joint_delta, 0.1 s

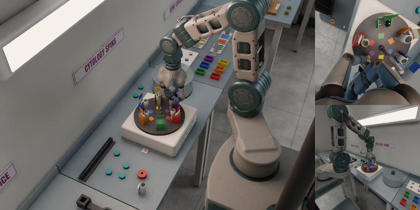R joints 59 -56 4 131 0 45 17, 424 -161 140, 0 0 -100, 94 -35 0, 14, tips 0 -17 158, -23 0 96, 0 16 158, 16 0 128. Torso joints 588. Base. Camera 25 736 1055, 33 -64 -69, -89 -45 -1

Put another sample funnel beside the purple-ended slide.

R500500499500500500500492t500496499i499500501m500499497r503500497 B500500500
